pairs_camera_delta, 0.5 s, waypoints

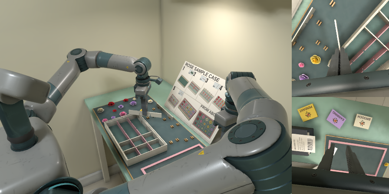R 290 186 773, 5 87 49, -89 27 -38, 34. L -5 80 1153, 5 87 50, -26 49 -83, 2. Base. Camera 727, -5 -87 -49

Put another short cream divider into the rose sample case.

R: position x=+0 y=+0 z=+0 | L: position x=-59 y=+38 z=-59 rotation rx=-1.6 ry=-28.2 rz=-16.2 grip=-2 | base forward=+0 left=+0 turn_left=+0.0
